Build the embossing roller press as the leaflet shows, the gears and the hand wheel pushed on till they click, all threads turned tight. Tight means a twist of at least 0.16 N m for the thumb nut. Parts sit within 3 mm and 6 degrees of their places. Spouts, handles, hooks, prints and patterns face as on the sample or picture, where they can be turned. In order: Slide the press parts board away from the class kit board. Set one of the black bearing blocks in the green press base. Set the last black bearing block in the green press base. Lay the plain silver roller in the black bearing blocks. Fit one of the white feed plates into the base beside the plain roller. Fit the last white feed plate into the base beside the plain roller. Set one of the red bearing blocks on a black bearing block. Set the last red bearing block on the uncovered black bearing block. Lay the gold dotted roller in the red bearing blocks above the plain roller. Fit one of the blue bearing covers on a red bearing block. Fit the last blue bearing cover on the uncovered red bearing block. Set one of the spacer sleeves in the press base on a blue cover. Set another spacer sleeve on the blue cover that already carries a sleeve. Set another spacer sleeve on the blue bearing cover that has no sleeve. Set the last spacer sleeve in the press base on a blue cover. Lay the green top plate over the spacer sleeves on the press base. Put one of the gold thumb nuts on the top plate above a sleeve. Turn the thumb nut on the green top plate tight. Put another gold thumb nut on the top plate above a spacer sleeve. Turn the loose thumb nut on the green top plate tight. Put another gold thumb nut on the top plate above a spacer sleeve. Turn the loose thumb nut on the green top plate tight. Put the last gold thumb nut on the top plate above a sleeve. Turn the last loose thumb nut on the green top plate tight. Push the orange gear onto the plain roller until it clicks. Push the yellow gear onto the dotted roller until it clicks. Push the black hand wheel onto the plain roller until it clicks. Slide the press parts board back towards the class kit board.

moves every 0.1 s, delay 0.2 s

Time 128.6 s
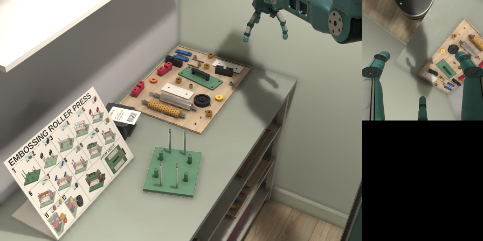C540 R578741663500600500407500537148t500416653i573542653m427542653e582675608

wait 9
R498501499500499500500
R491507498501496501500t500506500i495497500m505497500
R482514495501492501500t500512500i490494500m510494500
R477517492501490501500t500511500i490494500m510494500
R476517490501490502500t500509500i491495500m509495500
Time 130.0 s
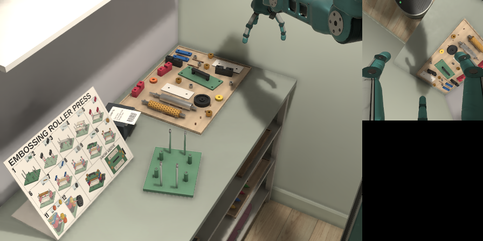C540 R575742663499600501406499533144t500419653i570540653m430540653e582677607

R477517488501490502500t500506500i491495500m509495500
R478517487501490502500t500505500i491495500m509495500
R479517485501489501500t500505500i491495500m509495500
R480516484501489501500t500507500i491495500m509495500
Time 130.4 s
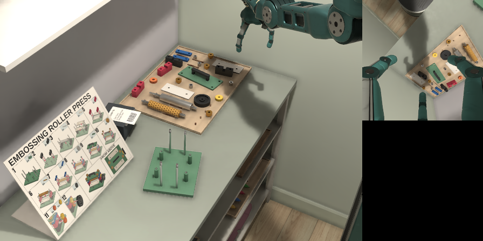C540 R566750658497600502402497519117t500432653i557533653m443533653e578687601

R480516482501489501500t500508500i491495500m509495500
R481515481501490502500t500508500i490494500m510494500
R483515479501490501500t500508499i490494499m510494499
R484514478501489501500t500508500i490494495m510494495
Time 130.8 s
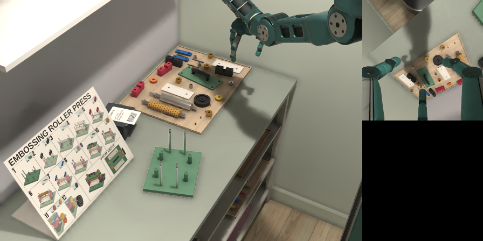C540 R557756651495600502400495503095t500440653i547527653m453527653e574698594

R486513476501489501500t500508500i490494490m510494490
R487512476501489501500t500509500i489494485m511494485
R488512475501489501500t500512494i490494489m510494489
R489511474501489501500t500512490i491495493m509495493
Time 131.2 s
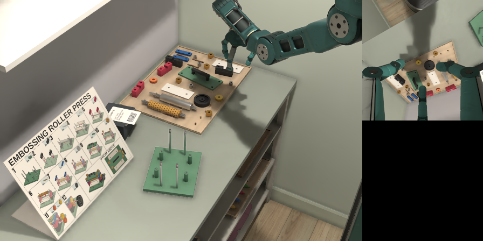C540 R551762642493600503401493488068t500450653i533519646m467519646e573709584

R491510472501489501500t500511487i491495498m509495498
R492509472500489501500t500511489i495497499m505497499
R494509471500489501500t500509494i495497500m505497500
R496508471501489500500t500507497i496497500m504497500
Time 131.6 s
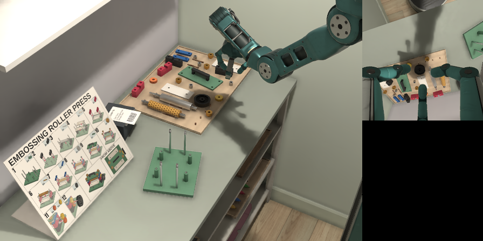C540 R547767630491600503404493472041t500465641i522513637m478513637e575718574

R497507470501489500500t500506499
R499505470501489500500t500505500
R501504470501489500500t500505500
R502504470501489500500t500502499i498499499m502499499
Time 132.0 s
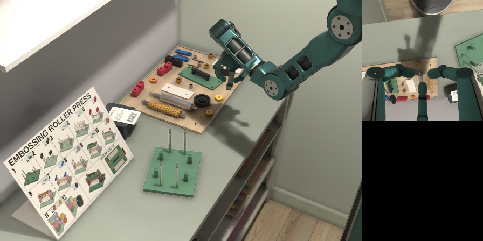C540 R545770618490599503410493457027t500475636i517510637m483510637e578726563

R503502470501489501500t500506496i491495494m509495494
R505501470501489500500t500501500i499500500m501500500
R507500470501489500500t500505498i495497497m505497497
R509499470501489500500t500500502i505503503m495503503
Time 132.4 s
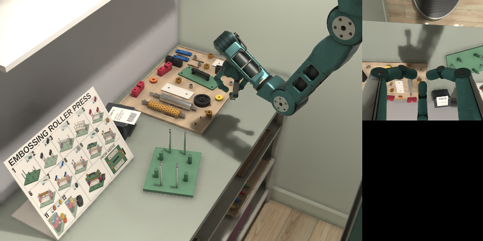C540 R546771607489599503417493444020t500479635i515509635m485509635e584732552

R510498471501489500500i504502502m496502502
R511497472501489500500
R512496473501490500500
R513495474501490499500
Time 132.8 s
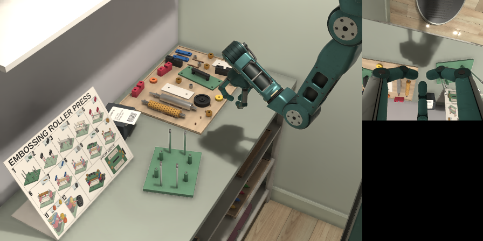C540 R550770594489599504427494431019t500481636i515509635m485509635e592736542

R514494475501491499500
R513494479500492500500
R508497488500495500500
R502499496
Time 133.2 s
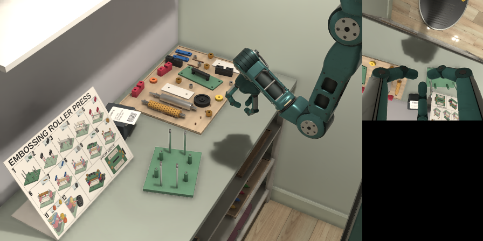C540 R556768582489599504439497421022t500481636i517510636m483510636e601738534

hold
hold
hold
hold
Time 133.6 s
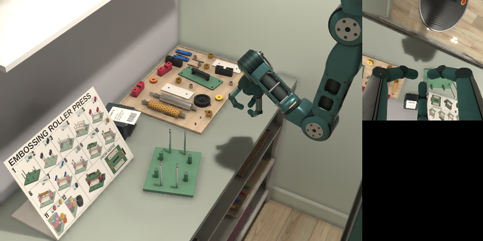C540 R558767580489599504442497419022t500481636i517510636m483510636e604739532

B498500497
B493500489
R501500500 B486500476
B478501463
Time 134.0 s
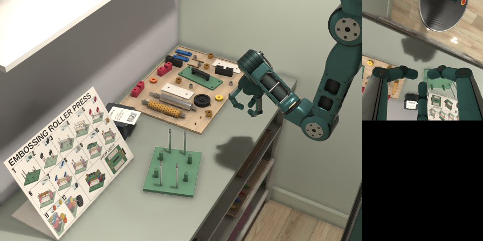C540 R558767581489599504441497419022t500481636i517510636m483510636e604739532

B471501451
B465502442
R503499499 B460502435
B456503428
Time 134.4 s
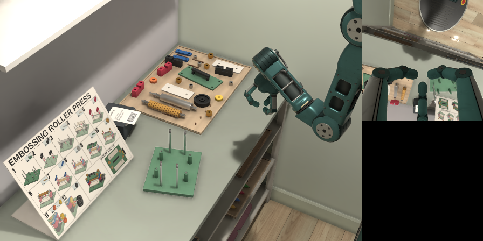C540 R574768584490599505432497426022t500481636i517510636m483510636e613739531

B453503423
B452504420
B452504421
B453504422
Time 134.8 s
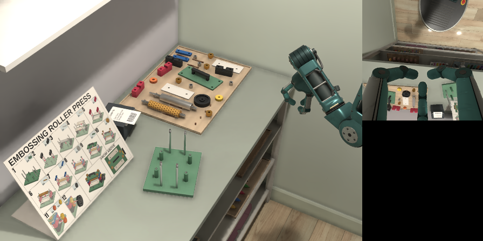C540 R602767586491599507420496440022t500481636i517510636m483510636e631739526

R500500500 B455503427
R499500500 B458503433
B463503440
B469502449
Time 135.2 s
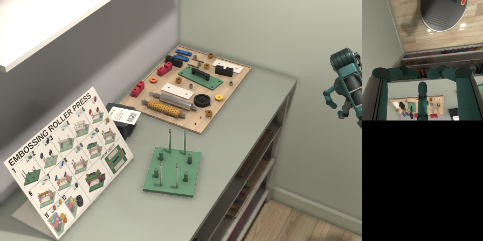C540 R635767580492599509408496460022t500481636i517510636m483510636e649739515

B476502461
B483501473
R498501502 B490501485
R497501502 B498501493
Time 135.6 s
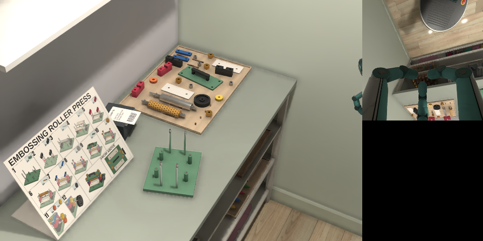C540 R658767572494599510403496476022t500481636i517510636m483510636e660739506

B506501488
B513500474
R500501502 B519500458
B525499445
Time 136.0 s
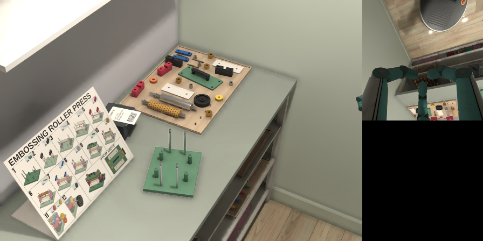C540 R659767571494599511403496478022t500481636i517510636m483510636e662739505

B530499435
R501500501 B534498427
B537498421
B539497417
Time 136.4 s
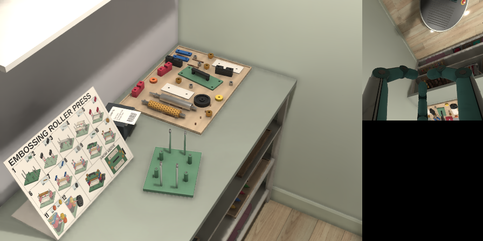C540 R669767583496599511400497494022t500481636i517510636m483510636e661739515

B539497416
B538497418
B536497424
B533497431
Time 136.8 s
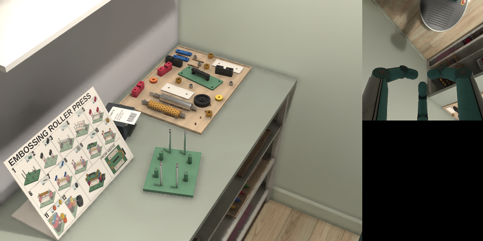C540 R686767596498599512401497516022t500481636i517510636m483510636e663739532

B528498441
B522498453
B517498466
B510499481
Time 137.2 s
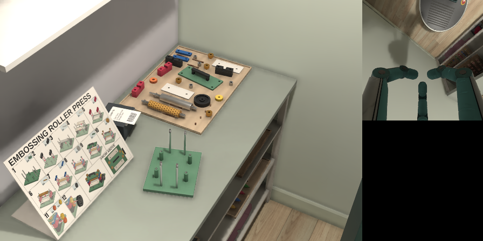C540 R703768604501599512406496534022t500481636i517510636m483510636e668739545

R499499499 B505499497
B505499509
B510499521
B518499533
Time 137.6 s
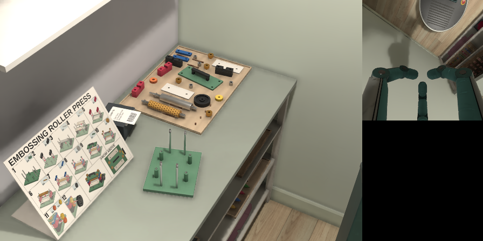C540 R707767606501599512408496539022t500481636i517510636m483510636e670739550

R499501503 B525500544
B531501554
B535501563
B539502570
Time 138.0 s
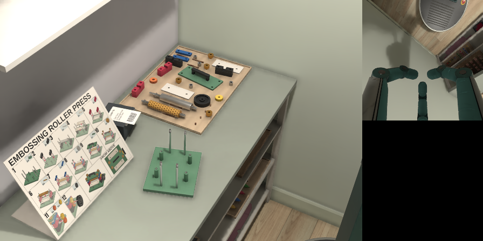C540 R700767617500599512405496530022t500481636i517510636m483510636e669739557

R499500500500499500500 B543502577
B546503582
B547503585
B548504586
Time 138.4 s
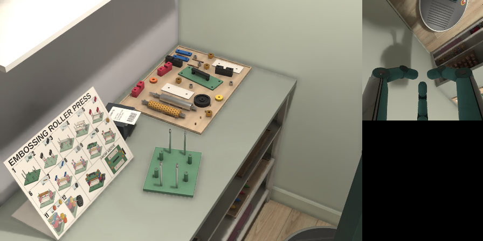C540 R685767636498599512401496513022t500481636i517510636m483510636e664739573

B548504585
B547504582
B544504577
B541503571
